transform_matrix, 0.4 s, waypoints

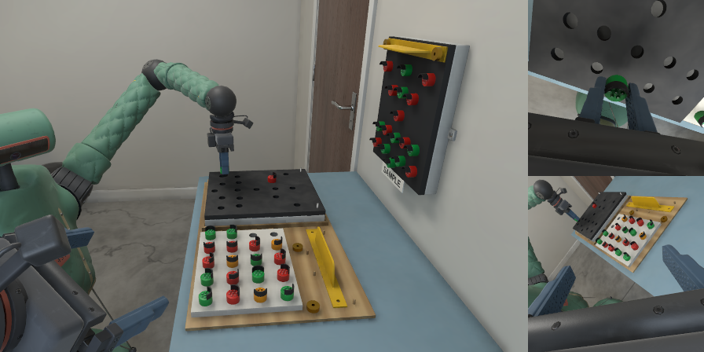R 492 -568 310, 43 81 -40, 73 -57 -37, 110. L 600 146 123, 1 0 -100, 16 -99 0, 26. Base. Camera 617 -887 561, 9 91 -41, 99 -10 1
right matrix: 0.532 0.731 0.428 0.492 0.133 -0.571 0.811 -0.568 0.836 -0.375 -0.400 0.310; gripper: 0.110
left matrix: 0.987 0.160 0.007 0.600 0.160 -0.987 -0.001 0.146 0.006 0.002 -1.000 0.123; gripper: 0.026
base: 0.000 0.000 0.000

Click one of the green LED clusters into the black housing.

right matrix: 0.532 0.731 0.427 0.492 0.133 -0.570 0.811 -0.567 0.836 -0.375 -0.401 0.311
left matrix: 1.000 -0.001 0.004 0.590 -0.001 -1.000 -0.003 0.174 0.004 0.003 -1.000 0.116; gripper: 0.014
